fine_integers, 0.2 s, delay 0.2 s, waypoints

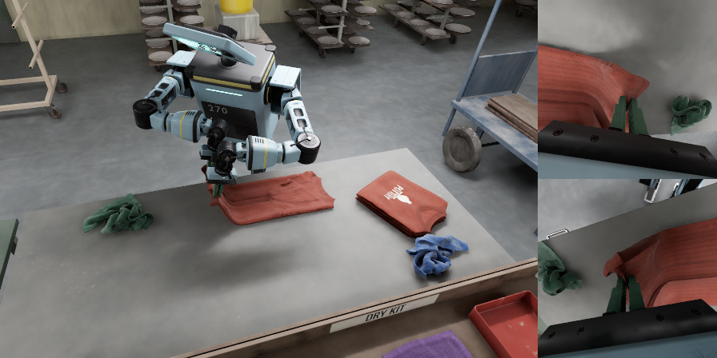R 373 20 972, 14 -20 -97, -54 81 -24, 7. L 500 106 972, 15 -21 -97, 53 -81 25, 7. Base. Camera 1470 606 2004, -72 -21 -66, -30 95 3
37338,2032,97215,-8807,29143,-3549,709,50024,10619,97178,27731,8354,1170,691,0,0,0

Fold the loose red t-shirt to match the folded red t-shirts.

37251,2217,97329,-8781,29082,-3601,561,49943,10735,97226,27730,8359,1137,462,8,-7,-2
